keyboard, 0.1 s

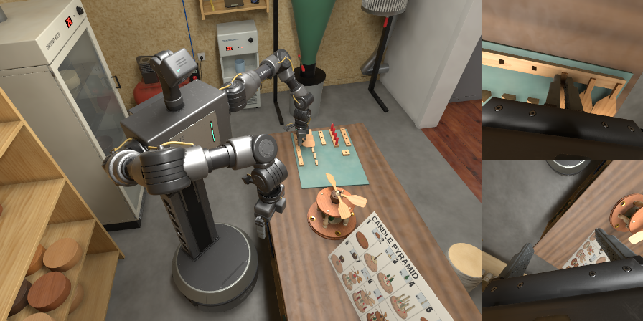R 28 798 530, 0 100 0, 48 0 87, 110. L 245 1182 1294, -1 100 1, 0 -1 100, 9. Base. Camera 1219, -6 71 71, 100 8 0

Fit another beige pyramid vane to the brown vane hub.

L> r2 x9
